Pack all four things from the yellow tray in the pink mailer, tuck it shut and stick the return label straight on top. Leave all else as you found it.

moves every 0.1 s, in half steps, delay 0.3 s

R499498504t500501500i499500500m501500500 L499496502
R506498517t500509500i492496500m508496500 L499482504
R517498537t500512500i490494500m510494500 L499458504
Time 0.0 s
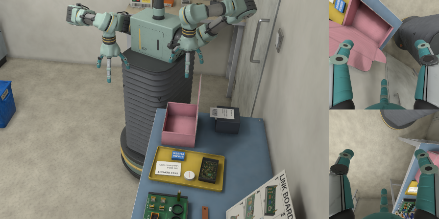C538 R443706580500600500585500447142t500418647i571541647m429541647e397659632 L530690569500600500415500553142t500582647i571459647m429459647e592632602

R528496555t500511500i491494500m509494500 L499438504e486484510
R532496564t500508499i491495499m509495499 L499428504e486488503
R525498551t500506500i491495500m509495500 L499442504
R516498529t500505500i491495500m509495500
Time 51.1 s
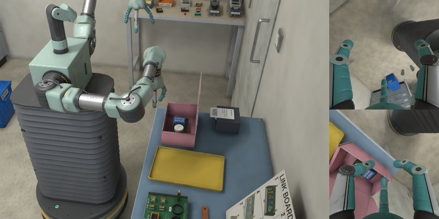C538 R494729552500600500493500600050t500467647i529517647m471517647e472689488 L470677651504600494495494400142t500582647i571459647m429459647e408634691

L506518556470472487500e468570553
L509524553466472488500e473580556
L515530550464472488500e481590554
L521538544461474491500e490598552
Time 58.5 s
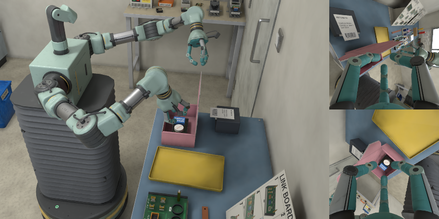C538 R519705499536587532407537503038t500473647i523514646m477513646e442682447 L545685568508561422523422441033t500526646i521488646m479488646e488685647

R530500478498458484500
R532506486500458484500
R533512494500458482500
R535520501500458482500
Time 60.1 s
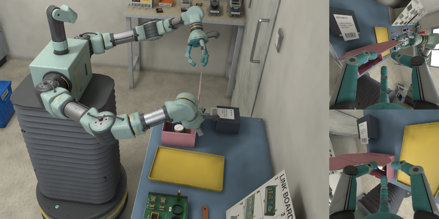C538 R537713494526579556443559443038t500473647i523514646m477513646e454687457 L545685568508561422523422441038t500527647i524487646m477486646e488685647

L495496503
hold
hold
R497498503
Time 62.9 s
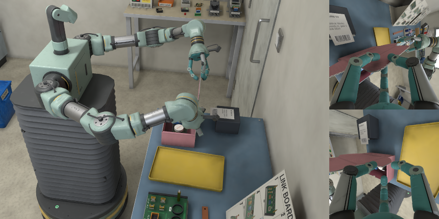C538 R537713495526579556443559443038t500473647i523514646m477513646e454687457 L546696555509562422522422441020t500517647i516491646m484491647e490691640

Lt500495500i496503500m505503500
Lt500495500i496503500m502501500
Lt500494499i496503500m500500499
Lt500493499i495502500
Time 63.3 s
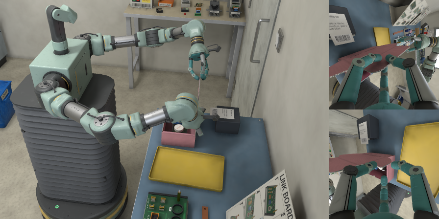C538 R537713495526579556443559443038t500473647i523514646m477513646e454687457 L546696555509562422522422441010t500511647i512493647m488493647e490691640

Li495502500
Li495503500
Lt500496497i495503496m506504497
Lt500490494i488508491m514508493
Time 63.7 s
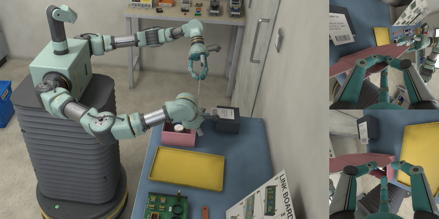C538 R537714495526579556443559443038t500473647i523514646m477513646e454687457 L546696555509562422522422441004t500506647i507495648m487492647e490691640

Lt500484490i482511485m521512487
Lt500484490i482512486m521512487
L495498503498500492500
L489498505497500478500
L485500506496500466500e496544534
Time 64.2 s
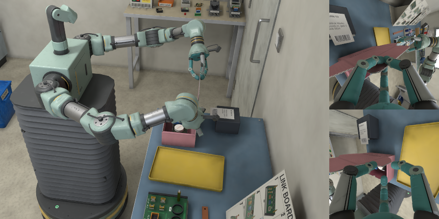C538 R537714495526579556443559443038t500473647i523514646m477513646e454687457 L546696555509562422522422441000t500505646i504495645m489494646e490691640

L481500505494500460500
L483502504494500460500
L483502504494500460500
L482504502496500460500
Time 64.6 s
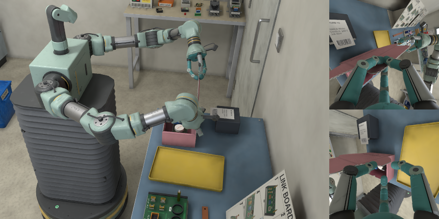C538 R537713495526579556443559443038t500473647i523514646m477513646e454687457 L544696556519558421509419443000t500505646i504495645m489494646e489697646

L480504503496500458500
L474508504496500460500
L470514503495502464500
L466520504496500466500
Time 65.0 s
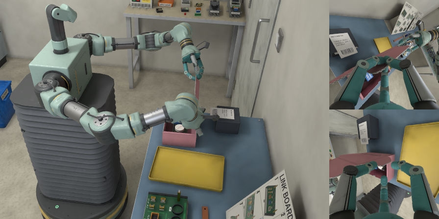C538 R537713495526579556443559443038t500473647i523514646m477513646e454687457 L541697556532549419489417445000t500506646i504496645m488495646e487704652

L468528504496500468500
L470536503497500470500
L476542504497500472500
L480546503498500474500
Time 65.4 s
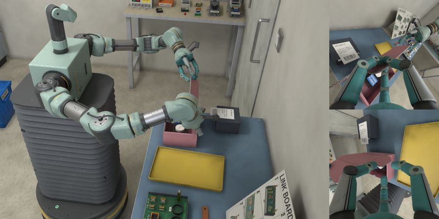C538 R537713495526579556443559443038t500473647i523514646m477513646e454687457 L536699557541539418471420447000t500506646i504496645m489496646e484712659

L486550501498500474500
L492552502498500474500
L496552501498500474500m518509488
L498544500499500480500
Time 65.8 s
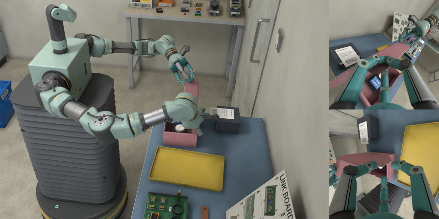C538 R537713495526579556443559443038t500473647i523514646m477513646e454687457 L532704557547529417457425450000t500507647i506498645m490496646e480721663

L500530500
L502516500501500498500m518511487
L502510500i480507487
hold
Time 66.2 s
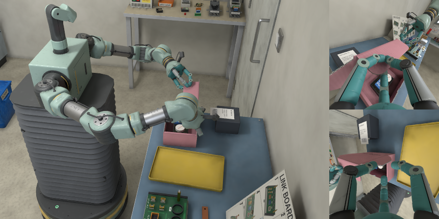C538 R537713495526579556443559443038t500473647i523514646m477513646e454687457 L532710557551520416447431451001t500507647i508500645m491494646e476730664

Lm517512487
L502506500502500510500t500491495i489503494m509506494
L504504499505500521500t500501500i499500500m501500500
L506496499506500532500t500501500i501499500m499499500
L504488499507500535500t500502500i502498500m497499500
